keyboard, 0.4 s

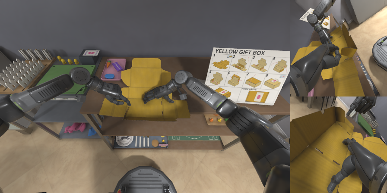R 82 579 422, -2 100 1, -100 -2 -3, 96, tips 15 -37 105, 21 130 107, 4 132 108, -13 131 104, -31 124 85. L -145 496 360, 7 100 1, -99 7 -9, 0, tips 32 -78 95, 30 -110 121, 5 -40 64, -10 -38 59, -22 -37 55. Base. Head 0 49. Camera 1396, 0 77 64, 100 0 0

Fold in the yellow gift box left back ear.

R> a1 middle 0 -1 0 L> a66 w59 i8 q7 l11
